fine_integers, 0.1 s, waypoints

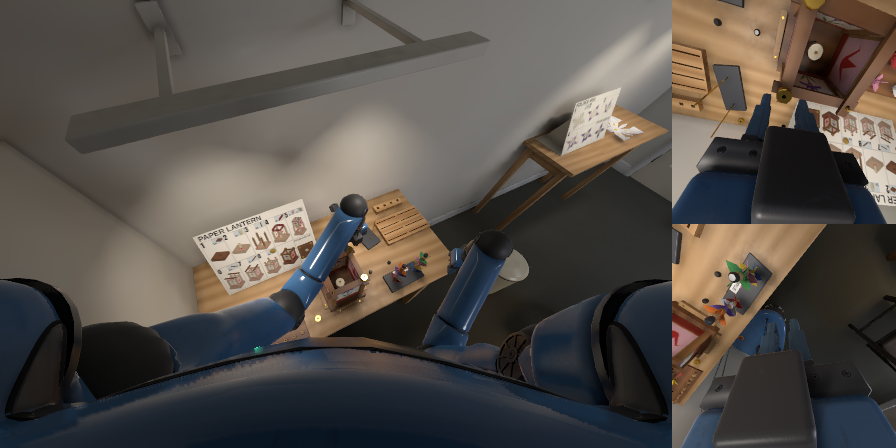R 369 -392 257, 9 -6 -99, -22 -98 3, 18. L 469 -49 245, 0 0 -100, -48 88 0, 36. Base. Camera 100 0 965, 54 0 -84, 0 -100 0
36917,-39246,25714,30738,-3351,1522,1756,46908,-4866,24530,7841,-30401,-27,3649,0,0,0

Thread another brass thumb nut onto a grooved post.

36891,-39149,25649,30738,-3351,1525,1756,46888,-4856,24549,7839,-30399,-31,3649,1,-509,118
